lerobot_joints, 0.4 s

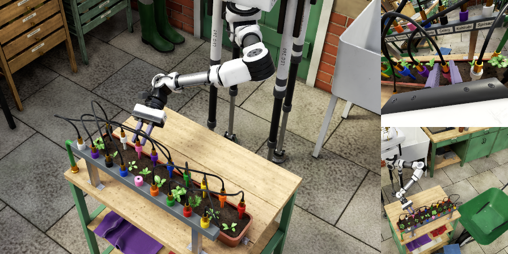R joints -34 108 109 123 155 78 -112, 817 -145 982, 92 5 -39, 5 -100 -1, 23. Torso joints 640. Base. Camera 1743 503 2199, -63 -30 -72, -43 90 -1
{"j1.pos": -34.3, "j2.pos": 107.7, "j3.pos": 108.9, "j4.pos": 123.1, "j5.pos": 154.8, "j6.pos": 78.3, "j7.pos": -112.2, "grip.pos": 21, "t1.pos": 639.6, "forward.pos": 0.0, "left.pos": 0.0, "turn_left.pos": 0.0}

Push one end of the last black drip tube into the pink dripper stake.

{"j1.pos": -45.1, "j2.pos": 108.7, "j3.pos": 104.9, "j4.pos": 124.1, "j5.pos": 152.2, "j6.pos": 54.5, "j7.pos": -98.0, "grip.pos": 21, "t1.pos": 638.5, "forward.pos": 0.0, "left.pos": 0.0, "turn_left.pos": 0.0}
